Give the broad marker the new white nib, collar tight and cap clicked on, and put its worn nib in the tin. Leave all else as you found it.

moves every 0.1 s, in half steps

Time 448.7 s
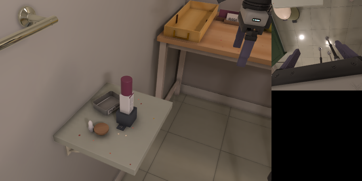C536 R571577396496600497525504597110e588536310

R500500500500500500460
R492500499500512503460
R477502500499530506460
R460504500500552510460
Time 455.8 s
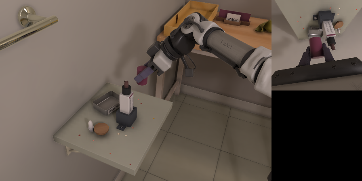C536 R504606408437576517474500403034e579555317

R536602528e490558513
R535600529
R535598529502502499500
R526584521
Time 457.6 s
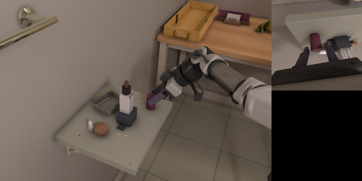C536 R515629413439577518473500404048e578570319

R513412467493500478500
R497410457490498467500
R479412453487498460500e500436510
R466418456486498455500e492452529
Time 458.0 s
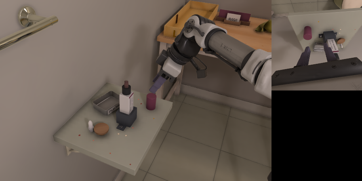C536 R514610405459590512474500404042e579556317

R446432463485498454500e478468560
R431446470486498455500e470476583
R427462478488498461500
R431474482490498467500
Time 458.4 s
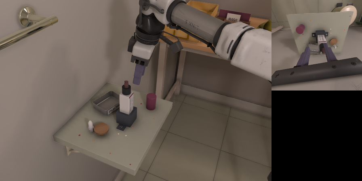C536 R501599399488599504475501403042e574551332

R443488485491498474500
R459504489492498483500
R476514491496498491500
R489512496
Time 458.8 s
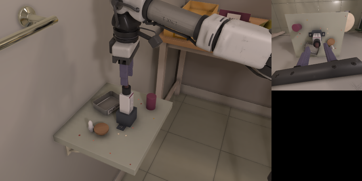C536 R494599397500600501476501403042e570552349

R496506498
hold
hold
hold
R500510500500504500500
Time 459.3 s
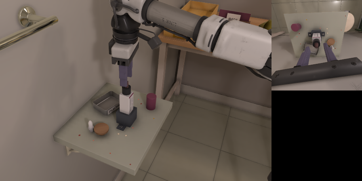C536 R494600397500600500476500403042e570552350

R500522500500510500500
R501536502499516498500
R500542503500518500500
R500540503500518500500
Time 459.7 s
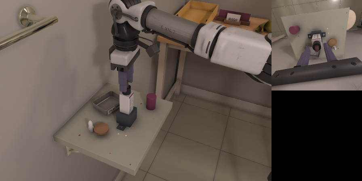C536 R494606397500600500466500406042e570555349

R500530500500514500460
R500516500500508500460
R500506500500502500460
hold
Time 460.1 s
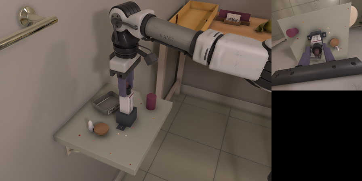C536 R494610397500600500460500408030e570557349

R501498502500500500471
hold
R500500500500494500500
R499500498500470500500
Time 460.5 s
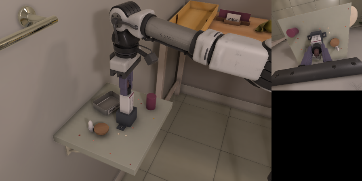C536 R494610397500600500461500408027e570557349

R500500500500442500500
R500498500498412501500
R500498500498390501500
R500498500500380500500
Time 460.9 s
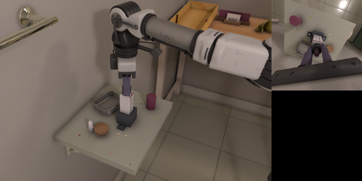C536 R494610397500600500518500402027e570557349

R500500500500378500500
R500500500500378500500
R500500500498378501500
R500500500498380501500
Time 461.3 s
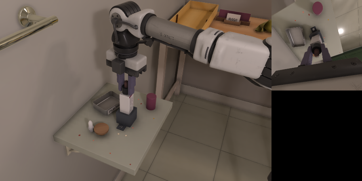C536 R494610397500600500587500451027e570556349

R500500500500380500500
R500500500500378500500
R500500500500378500500
R500500500498378501500
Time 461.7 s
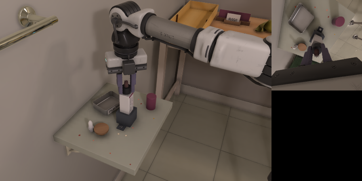C536 R494610397500600500594500535027e570555349

R500500500500378500500
R500500500500378500500
R500500500500378500500
R500500500498378501500
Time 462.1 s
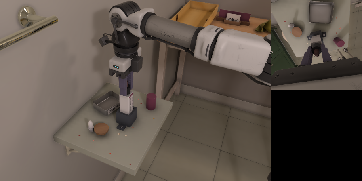C536 R494610397500600500533500594027e570555349

R500500500498380501500
R500500500500380500500
R500500500500378500500
R500500500500378500500
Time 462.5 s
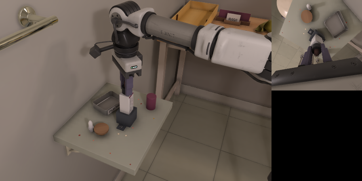C536 R494610397500600500449500586027e570554349

R500500500498378501500
R500500500498378501500
R500500500500378500500
R500500500500378500500
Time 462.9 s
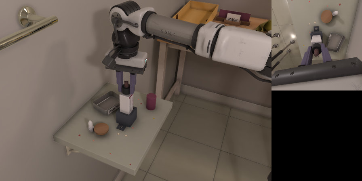C536 R494610397500600500401500516027e570552349

R500500500500382500500
R500500500498398501500
R500500500498420501510
R500500500500454500508
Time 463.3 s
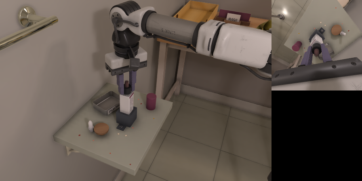C536 R494610397500600500416500446027e570551350

hold
hold
hold
hold
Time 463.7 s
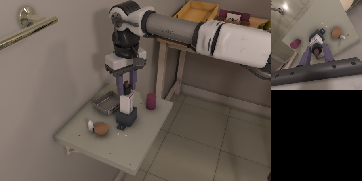C536 R494610397500600500420500440035e570551349

hold
hold
R500500500500548500500
R500500500500598500500
R500500500500622500500
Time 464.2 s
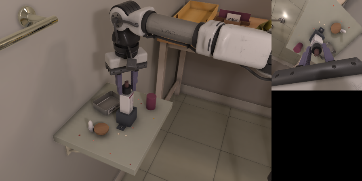C536 R494610397500600500405500470035e570552349

R500500500500624500500
R500500500500624500500
R500500500500622500500
R498500501502622499500
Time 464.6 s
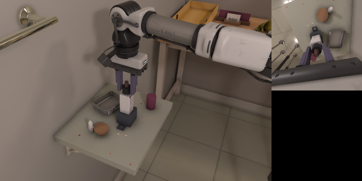C536 R494610397500600500416500555035e570553349

R498500501502624499500
R500500500500624500500
R500500500500624500500
R500500500500624500500
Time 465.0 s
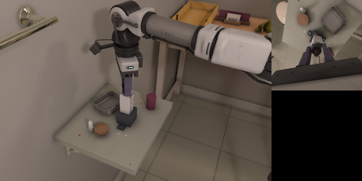C536 R494610397500600500489500599035e570554349

R500500500500624500500
R500500500500622500500
R500500500502622499500
R500500500502624499500
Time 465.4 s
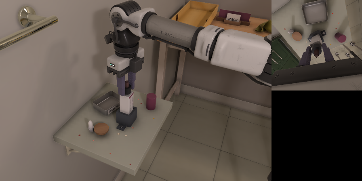C536 R494610397500600500570500571035e570555349

R500500500500624500500
R500500500500624500500
R500500500500624500500
R500500500500622500500
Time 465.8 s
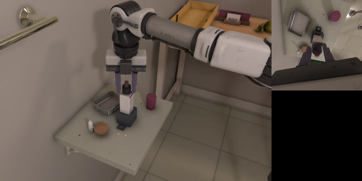C536 R494610397500600500600500490035e570556349

R500500500500622500500
R500500500500624500500
R500500500499624498500
R500500500499624498500
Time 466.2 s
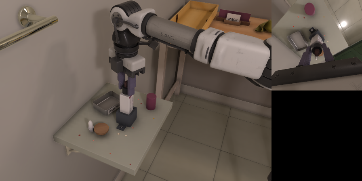C536 R494610397500600500556500417035e570556349

R500500500502624499500
R500500500502624499500
R500500500500614500466
R498500501500574500500
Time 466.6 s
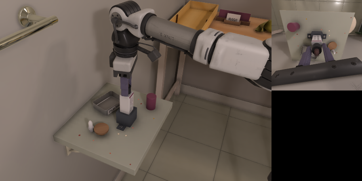C536 R494610397500600500473500404035e570557349

R500500500500530500500
hold
hold
hold
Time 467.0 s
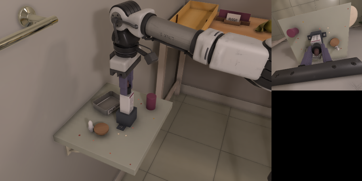C536 R494610397500600500460500408027e570557349

R500500500500490500500
R500500500500450500500
R500500500500406500500
R500500500500382500500
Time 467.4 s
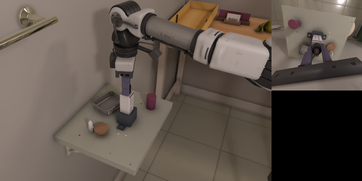C536 R494610397500600500504500400027e570557349

R500500500500378500500
R500500500500376500500
R500500500500376500500
R500500500500376500500
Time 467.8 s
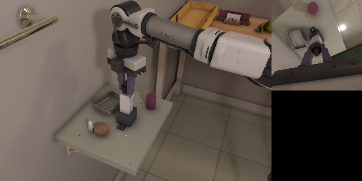C536 R494610397500600500580500440027e570556348

R500500500500378500500
R501500502500378500500
R501500502500376500500
R500500500500376500500
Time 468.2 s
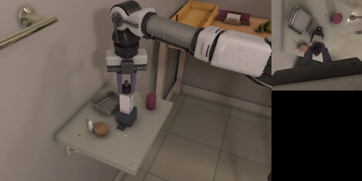C536 R494610397500600500597500524027e570555348

R498500501500376500500
R498500501500376500500
R500500500500376500500
R500500500501378502500
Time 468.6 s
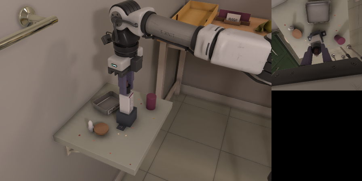C536 R494610397500600500543500590027e570554349

R500500500501378502500
R498500501500376500500
R498500501500376500500
R498500501498376501500
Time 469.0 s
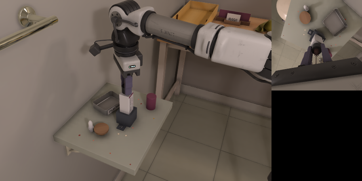C536 R494609397501600500458500591027e570553350

R500500500500376503500
R500500500501376502500
R500500500500376500500
R500500500500376500500
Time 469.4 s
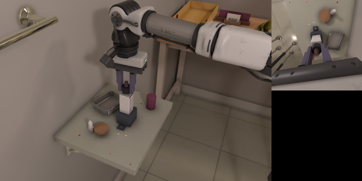C536 R494609397500600500403500524027e570552349

R500500500498378501500
R500500500500378500500
R500498500500384500500
R500492500500424500500
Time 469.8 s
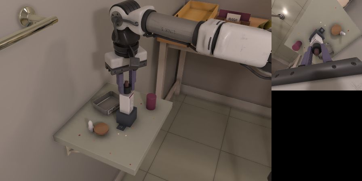C536 R494609397500600500417500444027e570551350

R500486500
R500488500
hold
hold
hold
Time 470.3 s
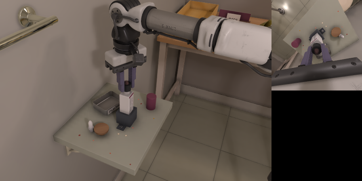C536 R494607397500600500420500440027e571550350

R500484500
R500466497
R499446488500512500500
R498442474500526500500
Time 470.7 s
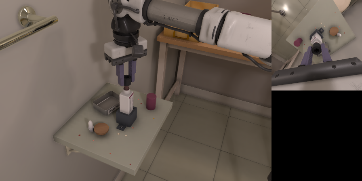C536 R494599395500600500416500445027e571547350

R498480454500550500500
R497530437500568500500
R497574434499572498500
R497588440500568500500
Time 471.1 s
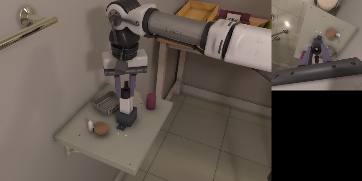C536 R493607383500600500401500488027e572548341

R497596444500564500500
R497596444500562500500
R497596447502560499500
R497592450502556499500
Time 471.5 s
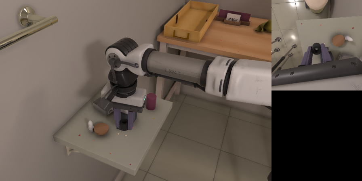C536 R493627372501600500405501532027e573558333

R498580461500542500500
R500564477500528503500
R500546490
R499532496500504500510
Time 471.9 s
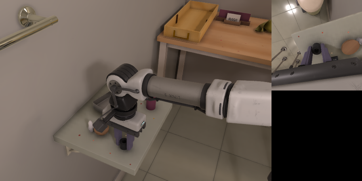C536 R493639367500600500412500547027e574566329

R500516500
hold
hold
R500500500
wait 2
R500484500
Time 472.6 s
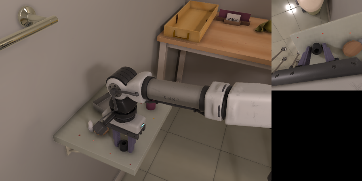C536 R493641367500600500412500548037e573567330

R501464502501502502500
R507438510502514509500
R516422521502530516492
R530416535502552529500
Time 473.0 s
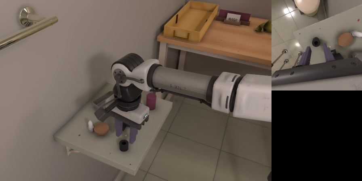C536 R494629369494600501418495556037e575560325

R540418545501568537500
R545420552496576544500e542454430
R543422556491576544500e539456445
R537424558485574547500
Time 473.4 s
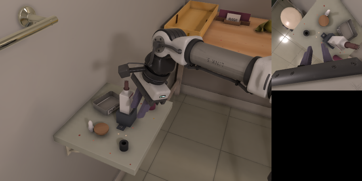C536 R503613380467594507460480590029e584549311

R525424559479570549500
R501430560475566547500
R477438558474558545500
R468462544480542533500
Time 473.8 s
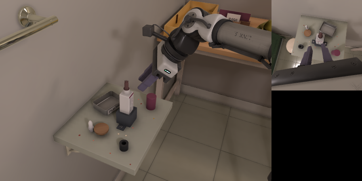C536 R503598392442580513512493599029e587540310

R472488529489522519500
R483500513496508508500
hold
R500500500500500500500
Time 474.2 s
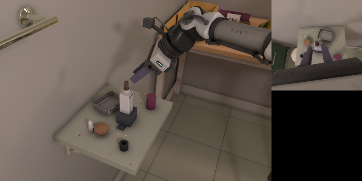C536 R499596396436576515522500597029e585540312

hold
R497502500
R493510500
R485520504
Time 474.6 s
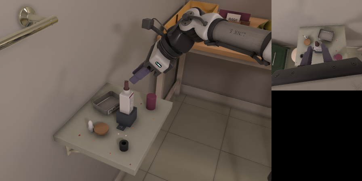C536 R498598396437576515522500597029e585540313

R476528505
R471534505
R474532505
R481524505
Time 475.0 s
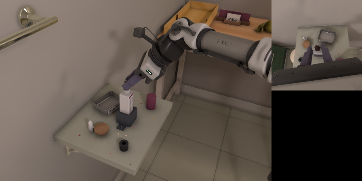C536 R493604397437576515522500597029e582545316

R488512501
hold
R500500500
R501500502500500500472
R500500500
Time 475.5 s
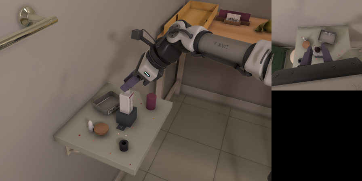C536 R492605397437576515522500598029e581546316

hold
hold
hold
hold
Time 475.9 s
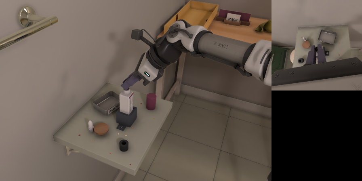C536 R492605397437576515522500598007e581546316

hold
R502500496
R503500490
R503500488
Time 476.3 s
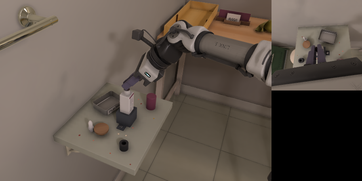C536 R492605396436576515522500597007e582546316

R503500488
R503496490
R501490492
R501482492
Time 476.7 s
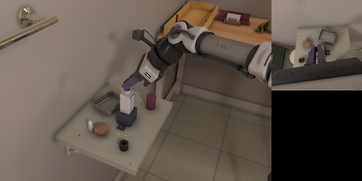C536 R492604395436576516523499597007e582546314

R502478493
R502476493
R504474492
R504474489
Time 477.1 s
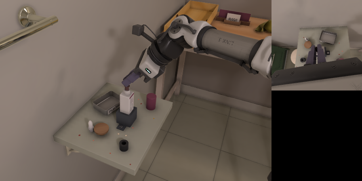C536 R493600394436576515522499598007e583544314

R506476488497500500500
hold
hold
hold
hold
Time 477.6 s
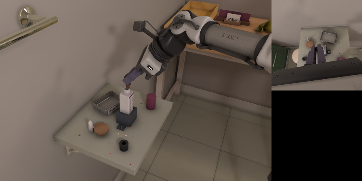C536 R493598393437576514522500597007e584542313

R496488505500496500500
R491484512500490497500
R478500530501474494500
R465526547500456493500
